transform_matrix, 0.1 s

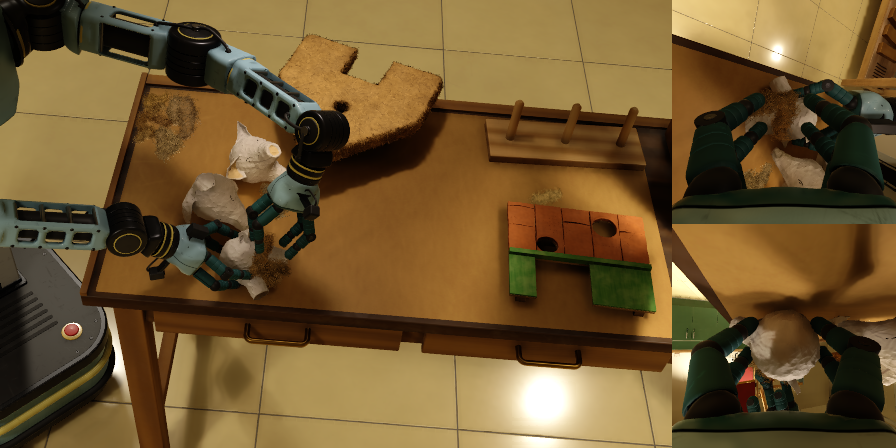R 558 280 37, 38 72 -59, -89 46 0, 53, tips 19 -34 131, 19 35 131, -19 44 131, -19 -42 131. L 609 323 104, 4 -48 -87, -47 -78 41, 39, tips 18 28 131, 19 -27 131, -19 -28 131, -19 28 131. Camera 1375 -338 1342, -45 47 -76, 67 74 7
right matrix: -0.269 -0.887 0.376 0.558 -0.522 0.463 0.716 0.280 -0.809 -0.004 -0.588 0.037; gripper: 0.053; thumb: 0.019 -0.034 0.131; index: 0.019 0.035 0.131; middle: -0.019 0.044 0.131; ring: -0.019 -0.042 0.131
left matrix: 0.880 -0.473 0.043 0.609 -0.396 -0.781 -0.483 0.323 0.262 0.407 -0.875 0.104; gripper: 0.039; thumb: 0.018 0.028 0.131; index: 0.019 -0.027 0.131; middle: -0.019 -0.028 0.131; ring: -0.019 0.028 0.131

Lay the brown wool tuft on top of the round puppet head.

right matrix: -0.271 -0.887 0.374 0.558 -0.523 0.462 0.716 0.280 -0.808 -0.001 -0.589 0.036; gripper: 0.037; thumb: 0.019 -0.031 0.130; index: 0.019 0.031 0.131; middle: -0.019 0.038 0.131; ring: -0.019 -0.036 0.131
left matrix: 0.879 -0.476 0.030 0.607 -0.397 -0.766 -0.505 0.322 0.263 0.432 -0.863 0.099; thumb: 0.018 0.028 0.132; index: 0.019 -0.028 0.131
